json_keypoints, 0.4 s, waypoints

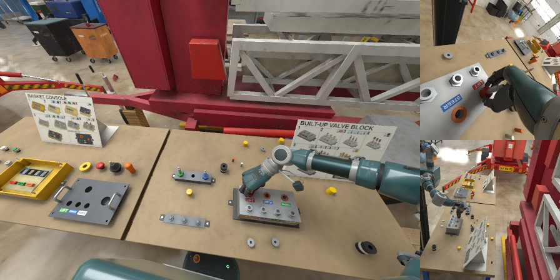R 390 -113 91, -1 -1 -100, -53 85 0, 21, tips 14 27 124, 24 64 125, 6 62 124, -10 43 56, -22 42 51. Base. Camera 132 12 699, 64 13 -76, 19 -98 0
{"arm": {"points": [391.4, -112.8, 210.9, 401.3, -131.0, 90.9, 379.3, -95.8, 90.9], "thumb": [14.4, 26.7, 123.6], "index": [24.1, 64.0, 125.0], "middle": [5.9, 62.3, 124.3], "ring": [-10.4, 43.1, 55.7], "little": [-22.0, 41.9, 51.3]}, "base": [0.0, 0.0, 0.000]}

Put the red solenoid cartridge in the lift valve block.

{"arm": {"points": [390.8, -117.2, 211.5, 388.5, -129.2, 91.4, 391.6, -102.9, 91.7], "thumb": [17.4, 53.7, 114.6], "index": [21.1, 50.0, 120.0], "middle": [5.9, 52.0, 119.8], "ring": [-10.6, 43.5, 55.5], "little": [-21.6, 41.9, 51.3]}, "base": [0.4, 0.7, 0.000]}
